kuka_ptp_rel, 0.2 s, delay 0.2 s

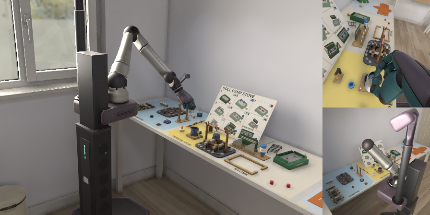R joints -29 45 -58 121 -9 12 113, 445 -245 168, 38 -12 -92, -33 -95 -1, 0, tips 18 37 106, 19 53 108, 6 45 62, -10 43 56, -22 42 51. Torso joints 711. Base. Camera -1004 -1306 746, 71 64 -31, 68 -73 4

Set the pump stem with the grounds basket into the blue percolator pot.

PTP_REL {A1 1.70, A2 1.14, A3 0.83, A4 0.15, A5 0.28, A6 -1.91, A7 -0.28}
